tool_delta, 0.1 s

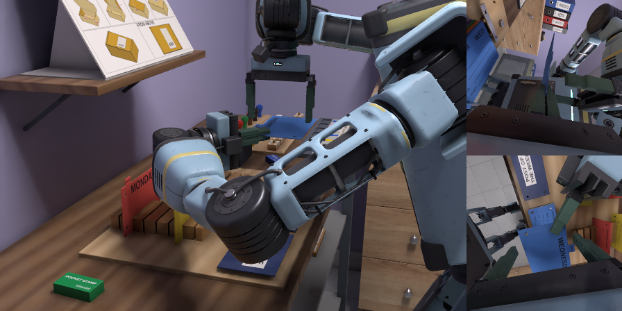R 95 267 1098, 0 100 0, -95 0 32, 110. L 60 307 1091, 86 -1 51, 0 -100 -1, 1. Base. Camera 1357, 0 31 95, 100 0 0

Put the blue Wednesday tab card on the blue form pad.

R498500508 L500500500500500500499
